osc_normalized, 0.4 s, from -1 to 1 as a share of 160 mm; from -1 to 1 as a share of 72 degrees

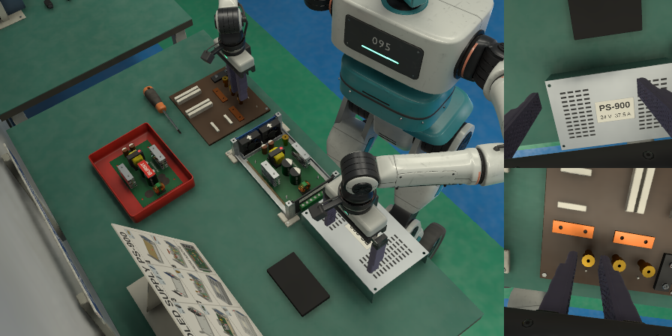R 269 -360 58, 0 0 -100, -25 -97 0, 29. L 519 191 168, 0 0 -100, -25 -97 0, 128. Base. Camera 1035 475 1267, -40 -43 -81, -65 75 -8

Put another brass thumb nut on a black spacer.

[-0.005, 0.000, -0.086, 0.000, 0.000, 0.000, 0.55, 0.000, 0.000, 0.000, 0.000, 0.000, 0.000, -0.99, 0.000, 0.000, 0.000]
